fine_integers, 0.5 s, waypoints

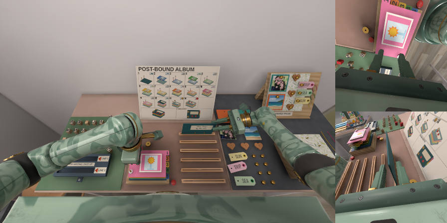R 444 -229 883, -1 93 -37, 100 1 0, 26. L 278 112 949, 0 1 -100, -100 0 0, 37. Base. Head 0 54. Camera 107 0 1472, 58 0 -81, 0 -100 0
44354,-22883,88289,-14827,-14859,-9950,2583,27814,11214,94874,-22206,22200,120,3675,0,0,0,0,9485

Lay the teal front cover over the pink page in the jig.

44319,-22757,88287,-14843,-14858,-9955,0,27805,11188,94884,-22204,22198,118,3674,-4,-2,0,25,9474
